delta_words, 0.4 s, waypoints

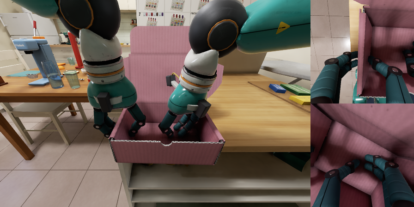R 54 222 237, -13 97 19, 87 2 50, 11, tips 0 -15 145, 12 14 147, -12 12 146. L -80 205 216, 1 99 14, 100 0 -3, 17, tips 0 21 146, 12 -14 145, -12 -14 145. Base. Head 0 30. Camera 1065, 0 50 87, 100 0 0

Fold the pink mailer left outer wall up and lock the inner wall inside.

R right 3 down 9 near 1 tipaway 0 open 10t500500500i500500500m500519505 L left 3 up 4 away 1 tipaway 0 close 17t500477490i500511496m500512495 B500500500
